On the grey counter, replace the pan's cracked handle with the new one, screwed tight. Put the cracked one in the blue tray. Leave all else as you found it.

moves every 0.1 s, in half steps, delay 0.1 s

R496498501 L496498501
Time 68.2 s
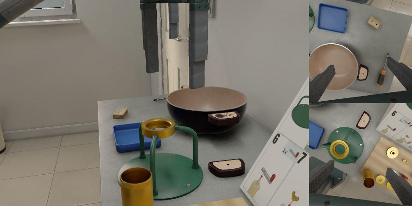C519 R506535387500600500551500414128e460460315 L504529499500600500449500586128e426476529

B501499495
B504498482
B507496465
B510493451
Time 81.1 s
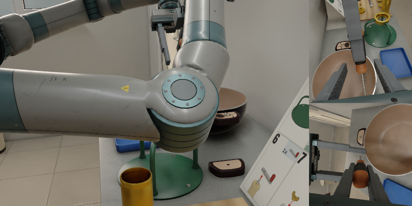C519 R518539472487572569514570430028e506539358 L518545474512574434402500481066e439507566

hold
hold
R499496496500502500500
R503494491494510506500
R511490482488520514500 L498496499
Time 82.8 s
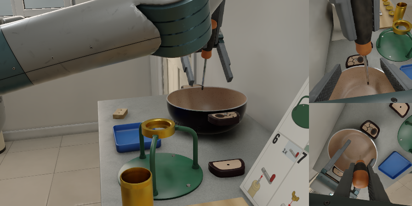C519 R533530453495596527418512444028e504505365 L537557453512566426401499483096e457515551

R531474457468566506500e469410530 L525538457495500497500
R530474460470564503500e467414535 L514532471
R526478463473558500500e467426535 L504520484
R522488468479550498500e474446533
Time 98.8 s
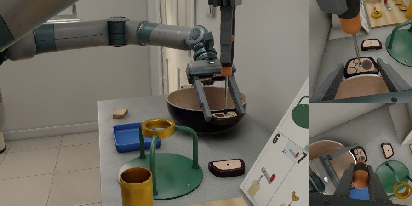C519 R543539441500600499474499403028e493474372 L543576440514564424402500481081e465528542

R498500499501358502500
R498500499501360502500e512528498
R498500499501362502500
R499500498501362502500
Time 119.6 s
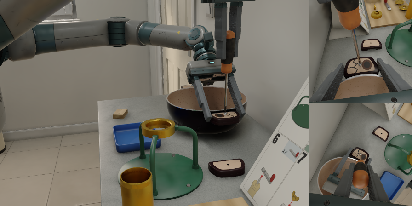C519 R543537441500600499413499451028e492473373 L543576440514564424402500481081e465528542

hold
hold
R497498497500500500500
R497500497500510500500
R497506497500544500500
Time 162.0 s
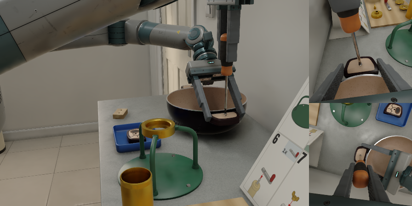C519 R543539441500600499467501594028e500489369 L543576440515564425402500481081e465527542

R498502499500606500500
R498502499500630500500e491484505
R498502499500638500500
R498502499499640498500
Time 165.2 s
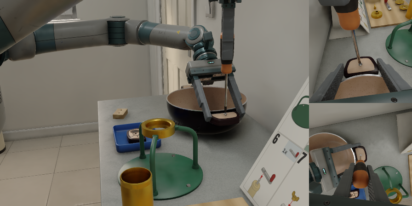C519 R542537441500600500495500400028e493476371 L543576440515564425402500481081e465527542

R498498499500372500500e511522503
R498498499501368502500
R499498496498364501500e512526507
R499498496500364500500
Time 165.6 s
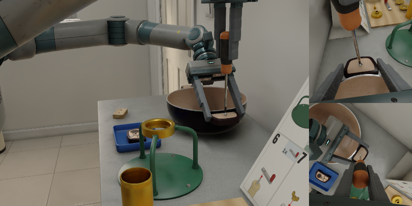C519 R542537441500600500568500427028e495479370 L543576440515564425402500481081e465527542

R497498497500362500500e512524505
R498498499500362500500
R498498499500362500500e508520506
R498500499500362500500
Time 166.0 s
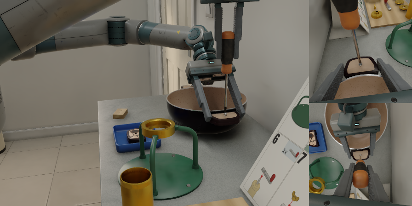C519 R542537440500600500600500503028e497483369 L543576440515564425402500481081e465527542

R499498498500362500500
R498498499500362500500e509522510
R499498498500362500500
R498496501500362500500
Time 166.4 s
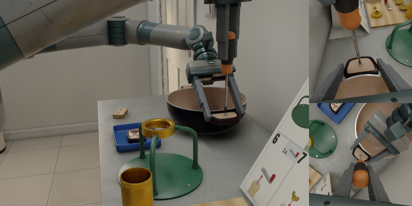C519 R543537441500600500563500577028e498486369 L543576440515564425402500481081e465527542

R498498499500384500500e507516510
R498498499500430500500
R498498499500470500500
hold
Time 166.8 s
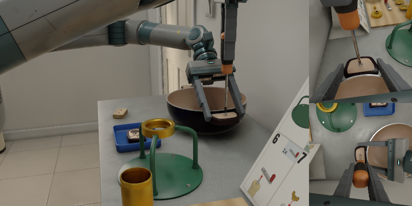C519 R543537441500600500498500600028e499489370 L543576440515564425402500481081e465527542

hold
hold
R498504499500462500500
R498510499500430500500
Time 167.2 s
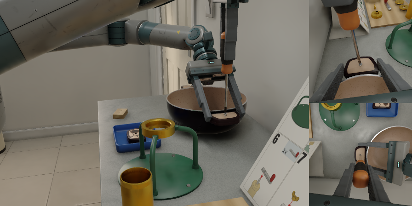C519 R543537441500600500494500600028e499489370 L543576440515564425402500481081e465527542

R497510497500448500500
R498506499500500500500e499500504
R498504499500562500500e492484502
R498504499500606500500
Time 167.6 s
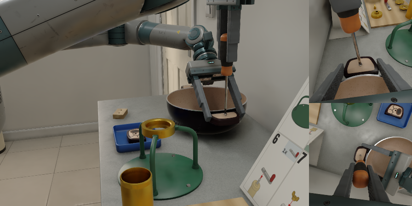C519 R543539441500600500469500595028e500490369 L543576440515564425402500481081e465527542

R498500499499630498500e493484504
R498502499499638498500
R497502497500640500500e494486506
R497502497500638500500
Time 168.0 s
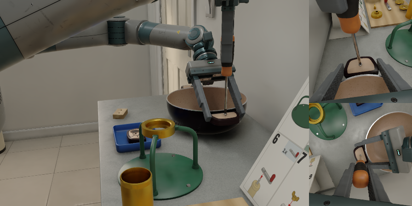C519 R543539441500600499538500592028e499486369 L543576440515564425402500481081e465527542

R498502499500638500500e492484507
R496502499500638500500
R496502499500640500500e490482509
R496502499500640500500
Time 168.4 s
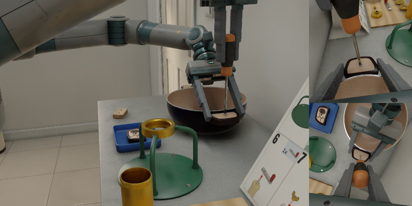C519 R543539440500600500591500542028e497483369 L543576440515564425402500481081e465527542

R496502499500640500500
R496502499500638500500e491482513
R498502499500640500500
R498502499500642500500e488478514
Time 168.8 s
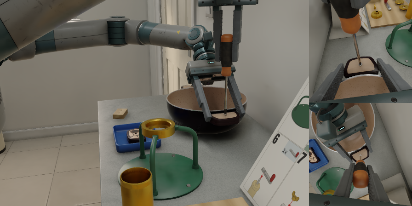C519 R542539441500600499586499449028e495479370 L543576440515564425402500481081e465527542

R498502499500644500500
R498502501500644500500e486480517
R498502501500646500500
R498502501500646500500e484478522
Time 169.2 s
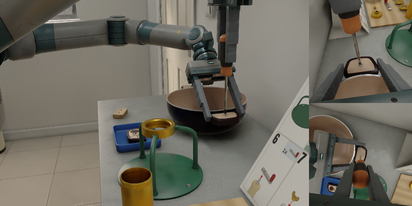C519 R542539441500600500526499404028e493474371 L543576440515564425402500481081e465527542

R498502499499646498500
R498502499501646498500e484476522
R498502499501646498500
R498502499500646500500e481480527
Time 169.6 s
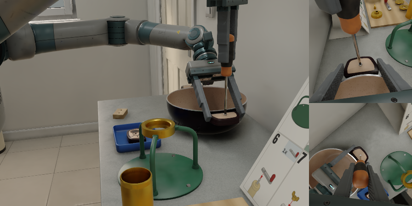C519 R542539441500600499441499419028e489469374 L543576440515564425402500481081e465527542

R498498501500610500500e491492519
R498492501500538500500e511516503
R498486499500462500500e522532489
R497488497502404501500e526538484
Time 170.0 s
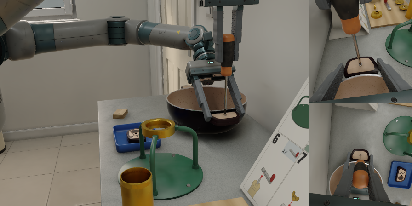C519 R542539441500600499401500484028e487466376 L543576440515564425402500481081e465527542

R498492494501372502500e523536487
R497496497500360500500e523534493
R498498499500356500500
R498498499500356500500e520534496
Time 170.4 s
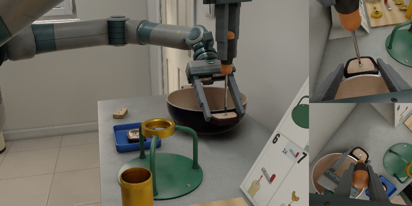C519 R542537441500600500434500425028e491472372 L543576440514564425402500481081e465527542

R497498497498360501500
R497498497498368501500e512522505
R497498497498374501500e510518505
R498498499500372500500
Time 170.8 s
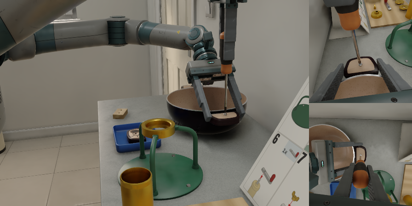C519 R542537441500600499515499401028e494476371 L543576440514564425402500481081e465527542

R498498499501368502500e513526502
R497500497501364502500
R499498498500362500500e512526505
R499498496500362500500
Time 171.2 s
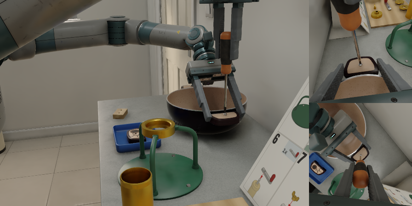C519 R542537441500600500582500443028e495479370 L543576440515564425402500481081e465527542

R498498499500362500500e511524507
R498498499500362500500
R498498499500362500500e511522507
R498498499500362500500
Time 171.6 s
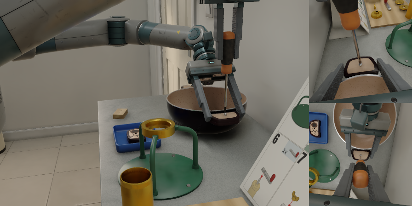C519 R543537441500600500597500524028e497483369 L543576440515564425402500481081e465527542

R498498499500362500500e509520508
R498500499500362500500
R498498501500362500500e507518508
R499498498500384500500
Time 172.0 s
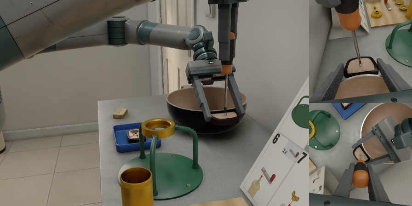C519 R543538441500600500545500589028e499487369 L543576440515564425402500481081e465527542

R498498499500430500500
R498498499500470500500
hold
hold
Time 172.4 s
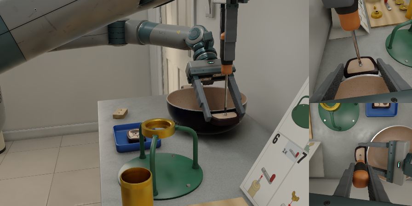C519 R543538441500600499496501600028e499489369 L543576440515564425402500481081e465527542

hold
R498504499500462500500
R498510499500432500500
R498510499500450500500
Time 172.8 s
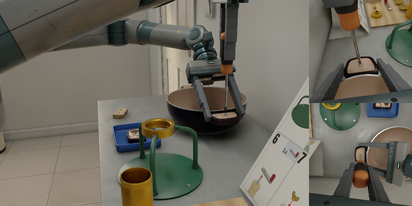C519 R543538441500600499489501599028e500489370 L543576440515564425402500481081e465527542

R498506499500500500500e497496505
R498504499500562500500e493484504
R498502499500604500500
R498502499500628500500e494486506
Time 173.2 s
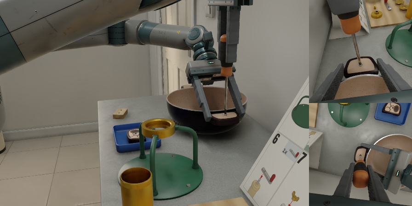C519 R543539441500600499480501598028e499489369 L543576440515564425402500481081e465527542

R498502499500638500500
R498502499499640498500e491484505
R496502499499640498500
R496502499500638500500e492484507
